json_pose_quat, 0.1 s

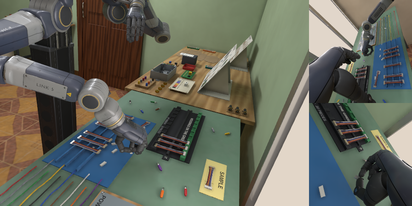R 438 -305 40, 1 0 -100, 87 50 1, 0, tips 18 36 107, 19 54 108, 7 45 64, -10 43 56, -22 41 51. L 249 39 319, 10 -24 -97, -37 89 -26, 96, tips 15 12 123, 21 -106 124, 4 -106 125, -13 -107 122, -28 -104 102. Base. Camera 633 -815 490, -25 87 -44, 94 33 12
{"right": {"position": [0.438, -0.305, 0.040], "rotation": [0.003, 0.500, 0.866, 0.002], "gripper": 0.000, "thumb": [0.018, 0.036, 0.107], "index": [0.019, 0.054, 0.108], "middle": [0.007, 0.045, 0.064], "ring": [-0.010, 0.043, 0.056], "little": [-0.022, 0.041, 0.051]}, "left": {"position": [0.249, 0.039, 0.319], "rotation": [0.024, -0.195, 0.972, -0.127], "gripper": 0.096, "thumb": [0.015, 0.012, 0.123], "index": [0.021, -0.106, 0.124], "middle": [0.004, -0.106, 0.125], "ring": [-0.013, -0.107, 0.122], "little": [-0.028, -0.104, 0.102]}, "base": [0.000, 0.000, 0.000]}

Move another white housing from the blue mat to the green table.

{"right": {"position": [0.449, -0.298, 0.040], "rotation": [0.003, 0.346, 0.938, 0.008], "thumb": [0.018, 0.041, 0.104], "index": [0.020, 0.050, 0.105], "middle": [0.007, 0.044, 0.064], "ring": [-0.010, 0.043, 0.057], "little": [-0.021, 0.041, 0.052]}, "left": {"position": [0.249, 0.040, 0.319]}}
